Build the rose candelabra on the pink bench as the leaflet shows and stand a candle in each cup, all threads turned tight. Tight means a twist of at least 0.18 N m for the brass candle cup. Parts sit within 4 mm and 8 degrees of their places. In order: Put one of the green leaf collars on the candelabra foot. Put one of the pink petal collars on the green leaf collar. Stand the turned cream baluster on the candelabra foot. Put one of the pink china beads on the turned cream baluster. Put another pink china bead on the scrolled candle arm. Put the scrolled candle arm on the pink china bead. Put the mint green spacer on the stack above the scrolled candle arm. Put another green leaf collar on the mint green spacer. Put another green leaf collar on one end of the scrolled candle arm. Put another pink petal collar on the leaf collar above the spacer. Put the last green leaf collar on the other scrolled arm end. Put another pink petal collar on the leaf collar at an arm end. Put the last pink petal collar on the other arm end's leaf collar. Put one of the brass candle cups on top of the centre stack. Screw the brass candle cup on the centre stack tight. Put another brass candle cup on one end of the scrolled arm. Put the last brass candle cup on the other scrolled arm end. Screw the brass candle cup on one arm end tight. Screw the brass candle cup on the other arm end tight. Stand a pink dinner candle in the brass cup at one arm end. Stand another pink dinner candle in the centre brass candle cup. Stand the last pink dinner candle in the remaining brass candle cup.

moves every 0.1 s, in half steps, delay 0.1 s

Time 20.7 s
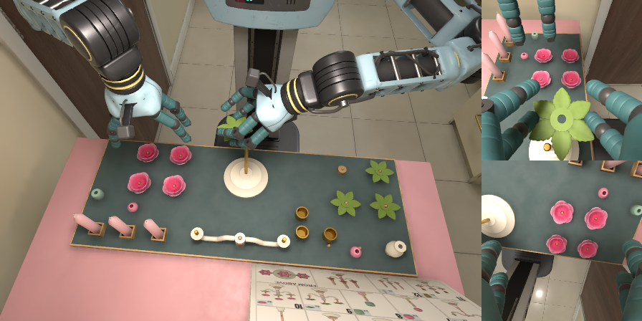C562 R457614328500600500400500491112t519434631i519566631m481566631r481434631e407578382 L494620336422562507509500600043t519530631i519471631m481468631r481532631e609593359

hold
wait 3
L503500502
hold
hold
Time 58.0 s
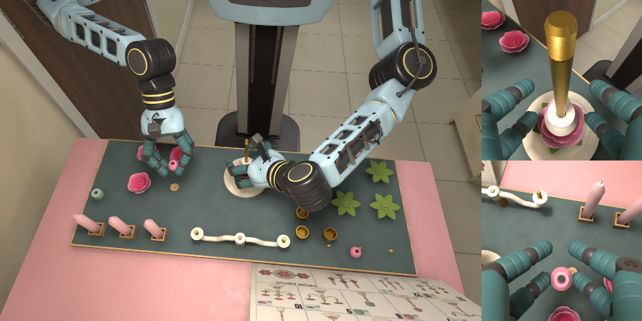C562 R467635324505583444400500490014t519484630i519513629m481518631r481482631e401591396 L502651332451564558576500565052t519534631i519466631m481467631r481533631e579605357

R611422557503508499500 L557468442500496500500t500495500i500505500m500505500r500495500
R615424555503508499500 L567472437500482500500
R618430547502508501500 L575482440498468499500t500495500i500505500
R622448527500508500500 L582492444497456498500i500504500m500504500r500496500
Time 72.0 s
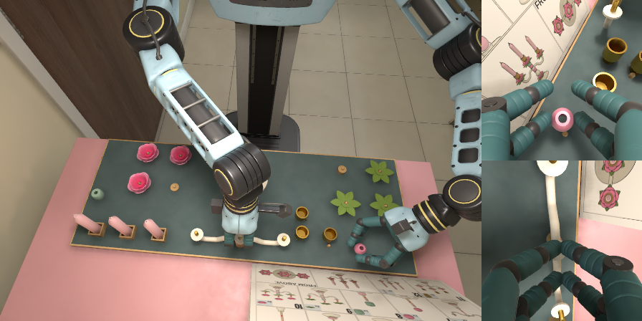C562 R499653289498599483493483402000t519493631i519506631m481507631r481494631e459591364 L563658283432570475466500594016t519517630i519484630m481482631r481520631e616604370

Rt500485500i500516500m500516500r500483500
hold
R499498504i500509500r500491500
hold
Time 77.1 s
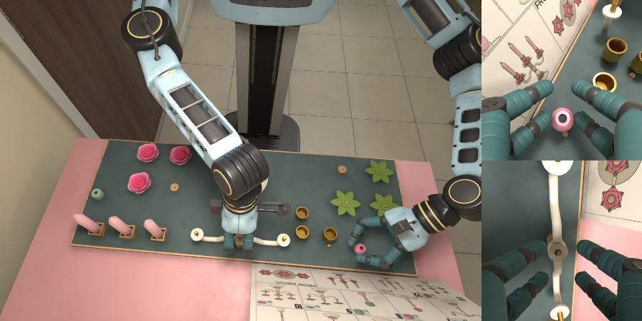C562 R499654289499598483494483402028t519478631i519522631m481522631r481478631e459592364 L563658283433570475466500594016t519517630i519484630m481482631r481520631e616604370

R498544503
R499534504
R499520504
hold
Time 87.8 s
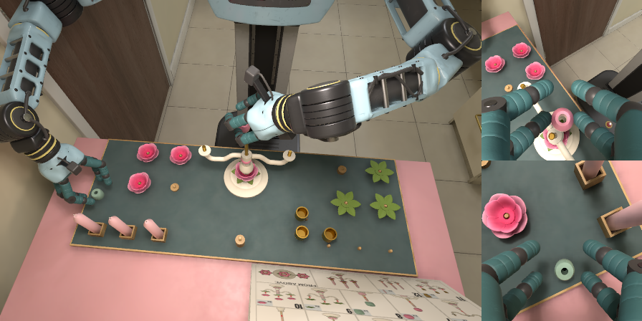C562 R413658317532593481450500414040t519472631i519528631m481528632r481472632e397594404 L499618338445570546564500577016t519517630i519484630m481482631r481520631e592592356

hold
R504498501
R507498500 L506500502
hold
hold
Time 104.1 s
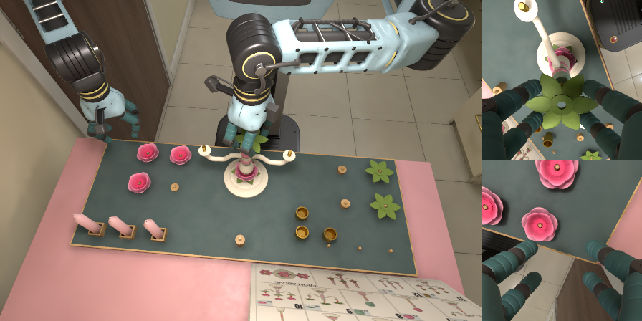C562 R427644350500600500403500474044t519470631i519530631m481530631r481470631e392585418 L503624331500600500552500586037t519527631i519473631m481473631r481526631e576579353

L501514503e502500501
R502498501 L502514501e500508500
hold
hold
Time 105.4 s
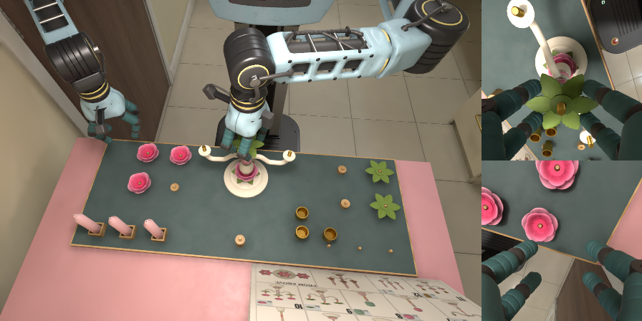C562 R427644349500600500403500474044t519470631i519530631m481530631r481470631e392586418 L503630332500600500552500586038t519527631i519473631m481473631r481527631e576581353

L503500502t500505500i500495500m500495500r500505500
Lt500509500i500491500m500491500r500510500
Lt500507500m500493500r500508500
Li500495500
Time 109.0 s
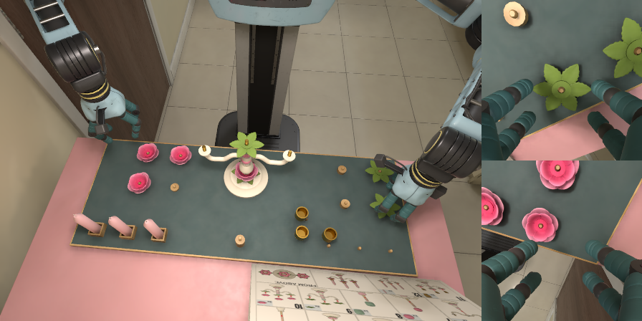C562 R427644349500600500403500474044t519470631i519530631m481530631r481470631e392586418 L588660310500600500558500582055t519536631i519465631m481465631r481536631e626591376

hold
hold
hold
L502520501
L503538502
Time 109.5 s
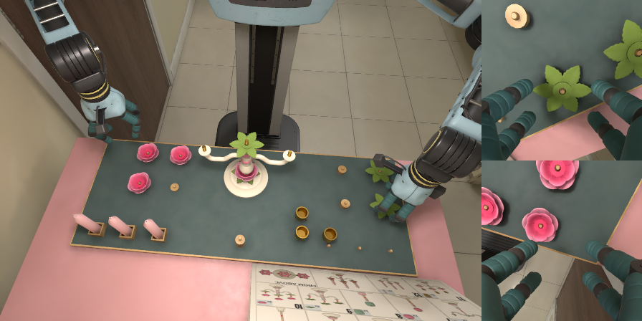C562 R427644349500600500403500474044t519470631i519530631m481530631r481470631e392586418 L587660310500600500558500582055t519536631i519465631m481465631r481536631e626591375

L503548502
L503540502
L501524503
hold
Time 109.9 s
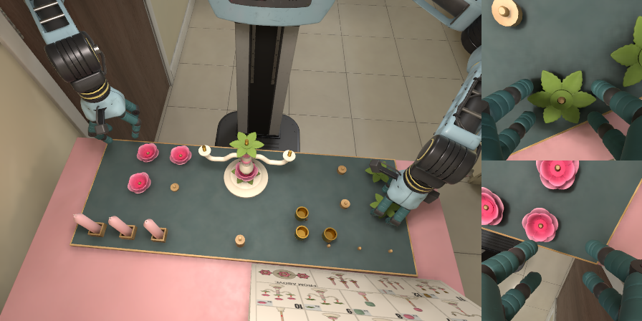C562 R427644349500600500403500474044t519470631i519530631m481530631r481470631e392586418 L588667310500600500557500582055t519536631i519465631m481465631r481536631e625594375

hold
L501500503t500494500i500506500m500506500r500494500
Lt500497500i500502500m500502500r500498500
Lt500496499i500507499m500506499r500493499
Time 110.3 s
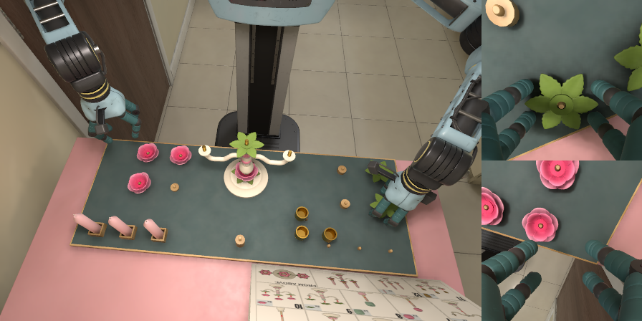C562 R427644349500600500403500474044t519470631i519530631m481530631r481470631e392586418 L587668311500600500558500582050t519533631i519467631m481467631r481534631e625594375

Lt500496500i500504500m500504500r500495500
Lt500495500i500505500m500505500r500495500
Lt500496501i500504501m500504501r500495501
Lt500496500i500504500m500504500r500495500
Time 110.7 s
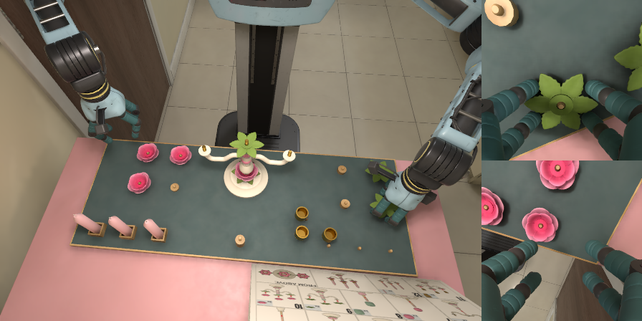C562 R427644349500600500403500474044t519470631i519530631m481530631r481470631e392586418 L587668311500600500558500582040t519528631i519472631m481471631r481528631e625594375

Lt500496500i500504500m500504500
Lt500498499i500504499
Lt500497499i500506498m500506498r500494498
hold
L500494500m500505499
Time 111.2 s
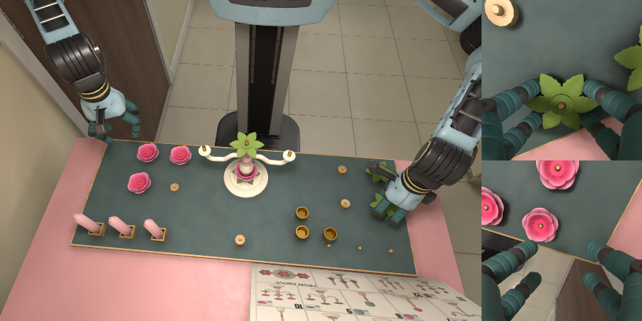C562 R427644349500600500403500474044t519470631i519530631m481530631r481470631e392586418 L587668311500600500557500582037t519527631i519473631m481473631r481526631e625594375

L500486500i500505499
L500478500
L501472503
L501468503
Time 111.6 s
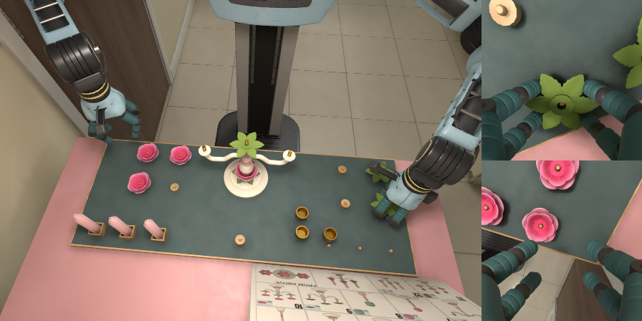C562 R427644349500600500403500474044t519470631i519530631m481530631r481470631e392586418 L587665310500600500558500582037t519527631i519473631m481473631r481526631e626593375

L501468503
L501476503
hold
hold
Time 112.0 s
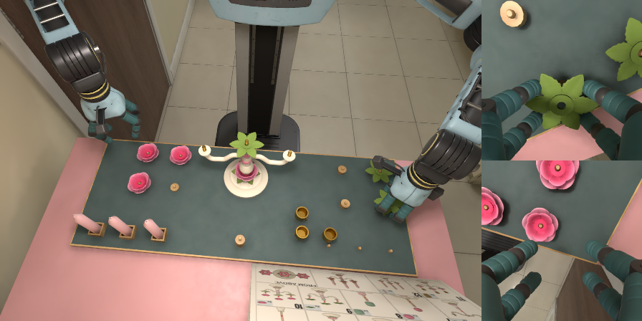C562 R427644349500600500403500474044t519470631i519530631m481530631r481470631e392586418 L587661311500600499558501582037t519527631i519473631m481473631r481526631e626592376

hold
hold
L478490500500506500500
L451480498500512500500e476492474
L415468497500522500500
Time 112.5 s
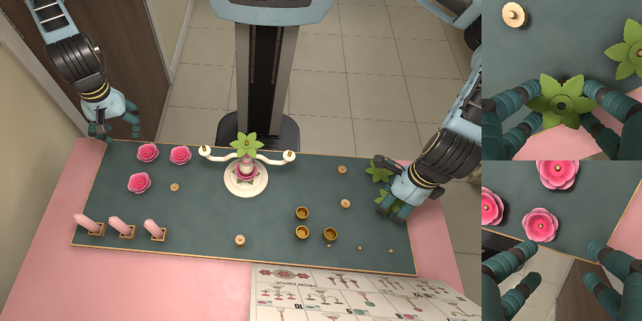C562 R427644349500600500403500474044t519470631i519530631m481530631r481470631e392586418 L586660310500600500559500581037t519527631i519473631m481473631r481526631e625591374

L389460497500530500500
L371454497500534500500
L364450497500536500500
L364448497500536500500
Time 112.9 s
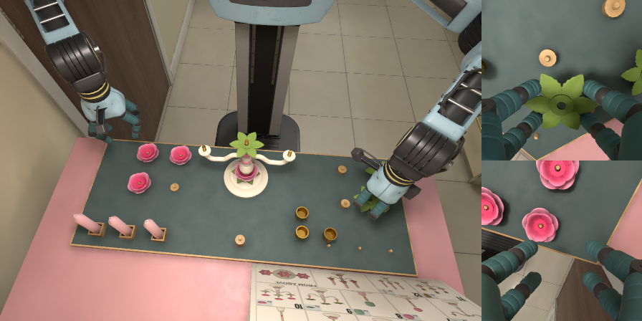C562 R427644349500600500403500474044t519470631i519530631m481530631r481470631e392586418 L565653309500600500573500568037t519527631i519473631m481473631r481526631e616590366

L364450497500536500500e412484447
L364450497500536500500e402476448
Re501498496 L362450496500538500500
L362448496499538502500
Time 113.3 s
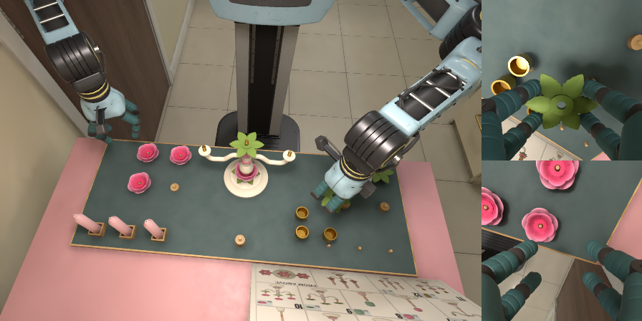C562 R427644349500600500403500474044t519470631i519530631m481530631r481470631e392586418 L545645309501600500584499554037t519527631i519473631m481473631r481526631e600587358

L362448496499538502500
L364450497499536502500
L363450498499536502500
L365450500499536502500
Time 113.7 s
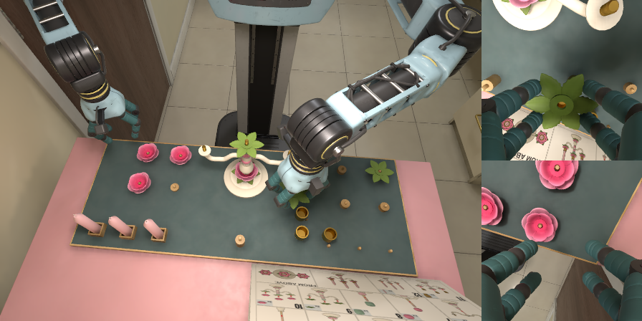C562 R427644349500600500403500474044t519470631i519530631m481530631r481470631e392585418 L522637308501600501594499534037t519527631i519473631m481473631r481526631e580583353

L364454504499538502500
L366464520499538502500
L369476536497536501500
L378494557497534501500
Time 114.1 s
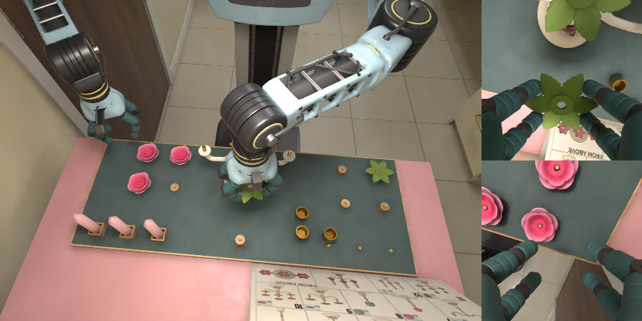C562 R427644349500600500403500474044t519470631i519530631m481530631r481470631e392585418 L498630309500600501599499513037t519527631i519473631m481473631r481526631e556580356

L394508570497530501500
L419514568499524502500
Re499500497 L444514554499518502500e467502516
L470508533
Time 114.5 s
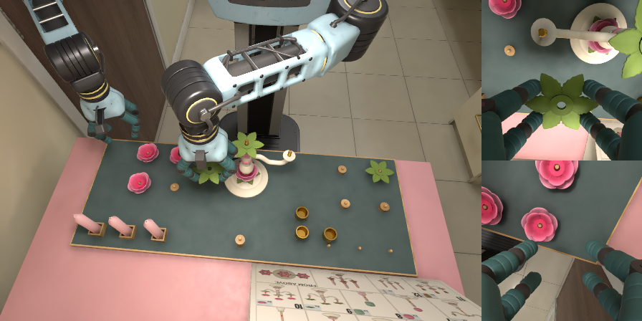C562 R427644350500600500403500474044t519470631i519530631m481530631r481470631e392585418 L481631319501600500600499497037t519527631i519473631m481473631r481526631e545580361

L488504518
hold
hold
hold
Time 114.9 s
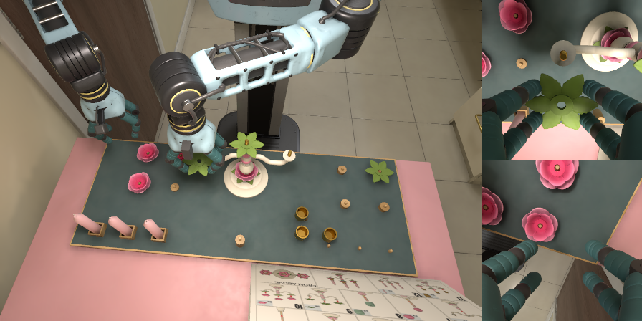C562 R427644349500600500403500474044t519470631i519530631m481530631r481470631e392585418 L478632322500600500600500494037t519527631i519473631m481473631r481526631e544580361

hold
hold
L506498502
L508498503
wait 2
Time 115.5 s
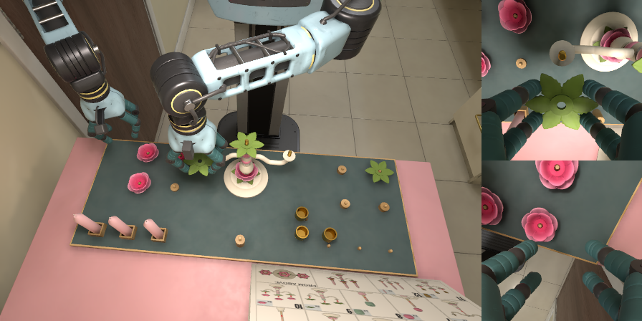C562 R427644349500600500403500474044t519470631i519530631m481530631r481470631e392585418 L479632322500600500600500494037t519527631i519473631m481473631r481526631e545580361

hold
hold
L503500517
L505502532
L505502549
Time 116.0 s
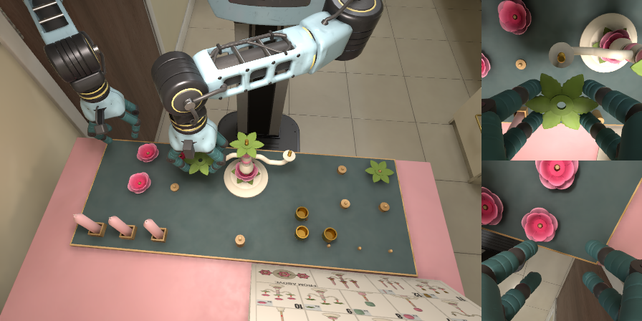C562 R427644349500600500403500474044t519470631i519530631m481530631r481470631e392585418 L479632324500600500600500494037t519527631i519473631m481473631r481526631e546580360

L505502557
L506502552
L503502541
L503506524
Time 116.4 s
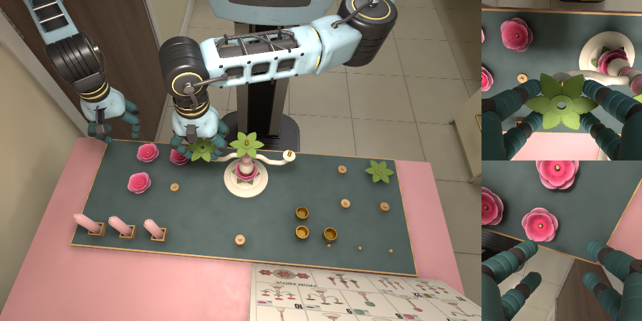C562 R427644349500600500403500474044t519470631i519530631m481530631r481470631e392585418 L479633333500600500600500494037t519527631i519473631m481473631r481526631e551582358

L501512513
L504516505
L503516502
L503510502
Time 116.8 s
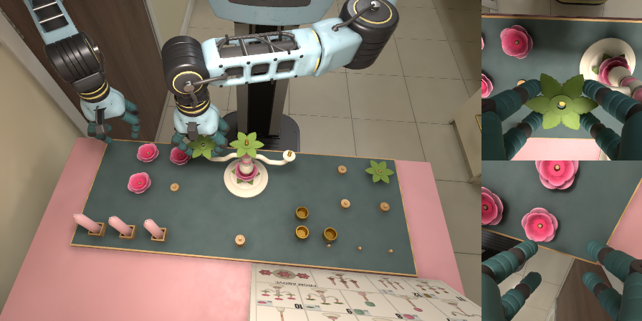C562 R427644349500600500403500474044t519470631i519530631m481530631r481470631e392585418 L479635333500600500600500494037t519527631i519473631m481473631r481526631e552583358

hold
hold
hold
R514516500t500495500i500505500m500506500r500494500 L503504502
R527536499500502500500 L503510502
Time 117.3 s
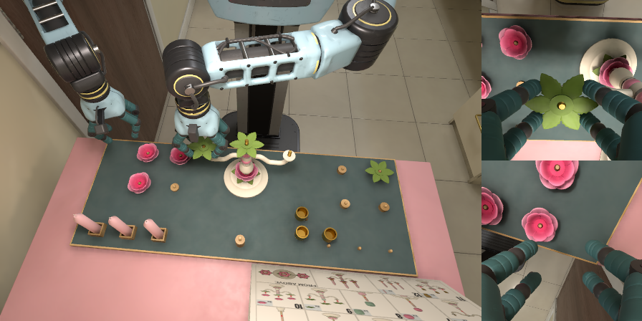C562 R427645349500600500403500474046t519469631i519531631m481530631r481470631e392585417 L479636333500600500600500494037t519527631i519473631m481473631r481526631e552583358

R543558498i500505500 L503516502
R550570498500504500500 L504516501t500498500i500504500r500497500
R547566498 L504512501t500499500i500501500m500502500r500499500
R537552499 Lt500501500i500499500m500499500r500501500
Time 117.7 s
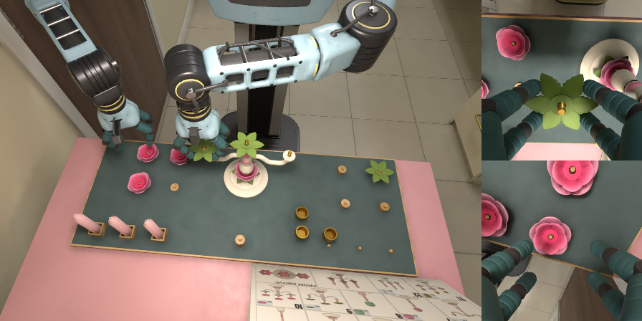C562 R434655349500600501403500476054t519465631i519535631m481535631r481465631e393589412 L479639333500600500600500494038t519527631i519473631m481473631r481527631e552585358

R523530501 Lt500503500i500497500m500496500r500503500
Lt500505500i500495500m500494500r500505500
Lt500509500i500491500m500491500r500509500
Lt500507500i500493500m500493500
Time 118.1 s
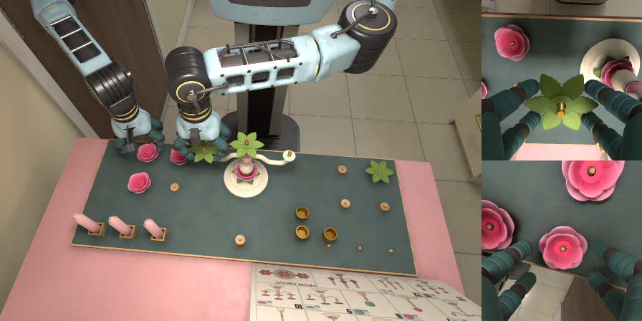C562 R437659349500600500403500476054t519465631i519535631m481535631r481465631e394591411 L479639333500600500600500494051t519534631i519467631m481466631r481533631e552585358

Lm500496500
L502494501
L502478504
L503456502t500499500i500501500r500499500
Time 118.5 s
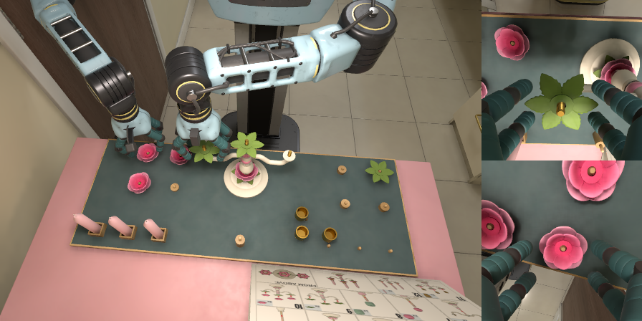C562 R437659349500600500403500476054t519465631i519535631m481535631r481465631e394591411 L479638333500600500600500494056t519536631i519464631m481464631r481536631e552585358

Re501502498 L509438504499498502500i500501500r500499500e507466497
L519424501500496500500
L537408503500492500500
L554392503500486500500
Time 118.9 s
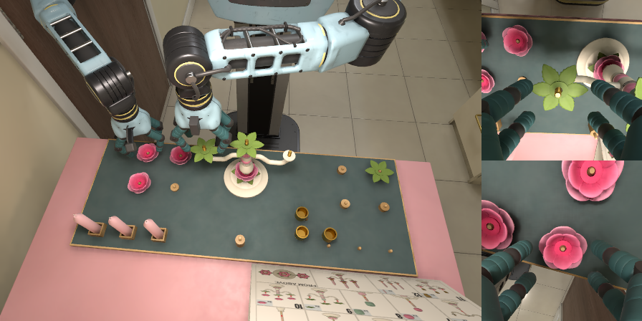C562 R437659349500600500403500476054t519465631i519535631m481535631r481465631e394591411 L483624333500600500600500497055t519535631i519465631m481464631r481536631e554579357

L570384504500482500500
L583386503500478500500e569448491
L601416504501474498500e591446494
R502498501 L619452504501470498500e610464495
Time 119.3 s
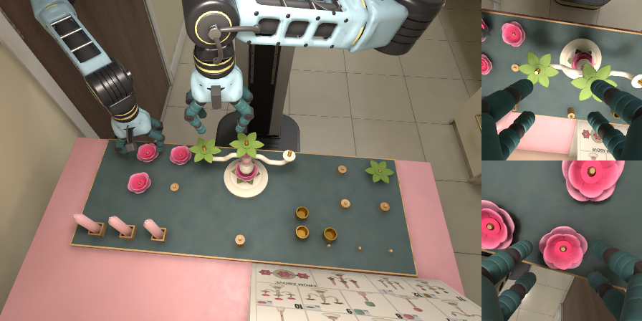C562 R437659349500600500403500476054t519465631i519535631m481535631r481465631e394591411 L496607333499600499600501509054t519535631i519465631m481464631r481536631e566570355

L630502504503466499500e623494497
L631540503503466499500
L629566503503466499500
L626576504502466497500
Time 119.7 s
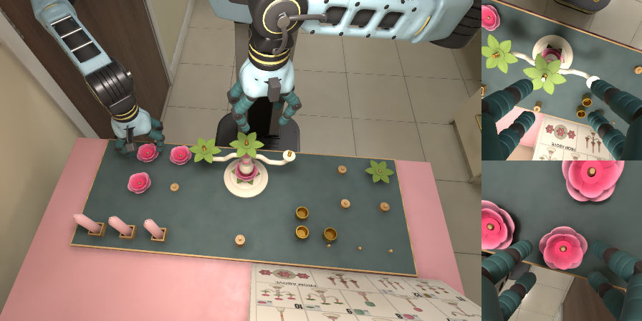C562 R437659348500600500403500476054t519465631i519535631m481535631r481465631e394591411 L517613333499600499596501528054t519535631i519465631m481464631r481536631e588571355

L625580505502466497500
L625580505501466498500
L628580505503468499500e607538546
L626578504503468499500e604532554
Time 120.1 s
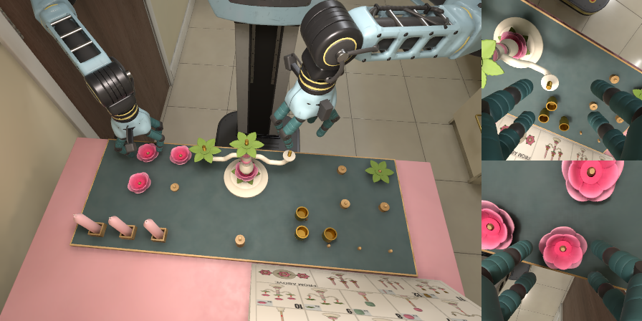C562 R437659349500600500403500476054t519465631i519535631m481535631r481465631e394591411 L535625334499600499590501544054t519535631i519465631m481464631r481536631e607579361

L626578504501468498500e598526562
L623576504501468498500e587534567
L623576504501468498500
L622576506501468498500
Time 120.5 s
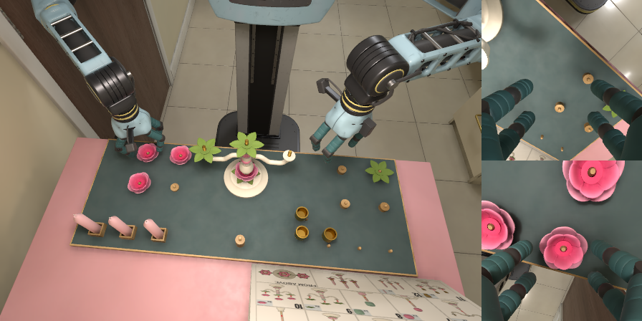C562 R437659348500600500403500476054t519465631i519535631m481535631r481465631e394590411 L556638334499600500580501560054t519535631i519465631m481464631r481536631e623584372

L623578504501466498500
L622578506498468499500
L619574504498468499500
L611568503498470499500
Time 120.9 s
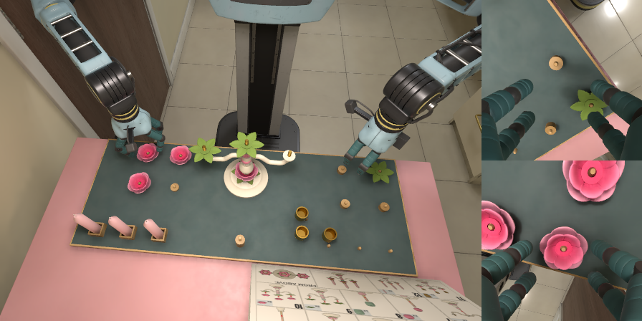C562 R437659349500600500403500476054t519465631i519535631m481535631r481465631e394590411 L576651334499600500567500574054t519535631i519465631m481464631r481536631e634587385

L593556503501476498500
L568542503501482498500
L539524503
L518510502498494499500
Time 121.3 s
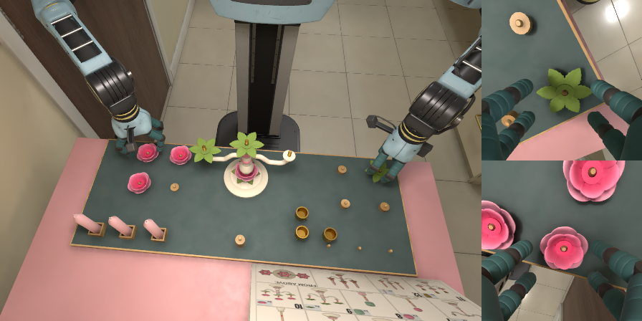C562 R437659349500600500403500476054t519465631i519535631m481535631r481465631e394590411 L589659334500600501558500581054t519535631i519465631m481464631r481536631e637588391

hold
hold
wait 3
R499500502 L496498502
L494498501
